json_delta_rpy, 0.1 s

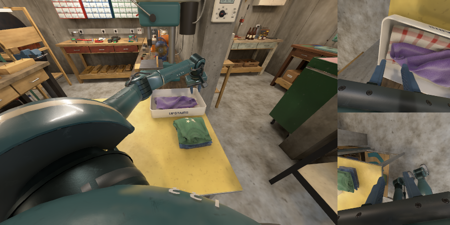R 341 -211 1018, 23 29 -93, -35 -87 -36, 42. L 655 384 970, 36 12 -93, -75 63 -21, 36. Base. Head 45 41. Camera 89 59 1341, 54 53 -66, 70 -71 0

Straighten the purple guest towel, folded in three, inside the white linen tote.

{"left": {"position": {"x": -11.4, "y": 9.1, "z": 11.6}, "rotation": {"roll": -0.6, "pitch": 2.4, "yaw": -0.2}, "grip": 0.35}}
